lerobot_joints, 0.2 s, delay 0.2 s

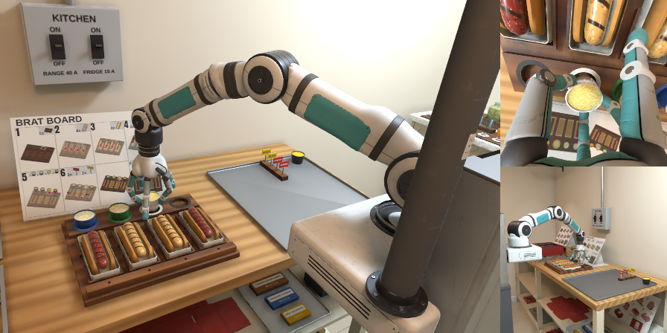R joints -27 64 59 0 57 -18, 684 314 69, 0 0 -100, 71 70 0, 50, tips 0 -32 147, 97 -32 142, 20 27 147, -19 28 146, -93 -30 143. Torso joints 762. Base. Camera -286 631 688, 74 -51 -44, -53 -84 9
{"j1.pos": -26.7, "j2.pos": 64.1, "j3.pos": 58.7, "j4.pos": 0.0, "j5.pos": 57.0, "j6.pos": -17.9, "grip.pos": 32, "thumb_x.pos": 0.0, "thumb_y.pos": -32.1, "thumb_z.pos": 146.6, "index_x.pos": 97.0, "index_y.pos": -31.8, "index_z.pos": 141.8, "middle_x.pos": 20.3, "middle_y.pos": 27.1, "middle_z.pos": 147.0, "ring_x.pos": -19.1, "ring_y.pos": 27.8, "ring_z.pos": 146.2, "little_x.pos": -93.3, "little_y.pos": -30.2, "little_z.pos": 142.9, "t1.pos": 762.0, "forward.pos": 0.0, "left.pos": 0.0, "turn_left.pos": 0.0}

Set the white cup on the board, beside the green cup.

{"j1.pos": -26.6, "j2.pos": 65.5, "j3.pos": 58.6, "j4.pos": 0.1, "j5.pos": 55.4, "j6.pos": -18.5, "grip.pos": 22, "thumb_x.pos": 0.0, "thumb_y.pos": -28.1, "thumb_z.pos": 144.6, "index_x.pos": 101.5, "index_y.pos": -33.3, "index_z.pos": 138.1, "middle_x.pos": 17.3, "middle_y.pos": 23.1, "middle_z.pos": 145.0, "ring_x.pos": -18.1, "ring_y.pos": 24.8, "ring_z.pos": 145.2, "little_x.pos": -93.2, "little_y.pos": -30.3, "little_z.pos": 143.0, "t1.pos": 762.0, "forward.pos": 0.0, "left.pos": 0.0, "turn_left.pos": 0.0}
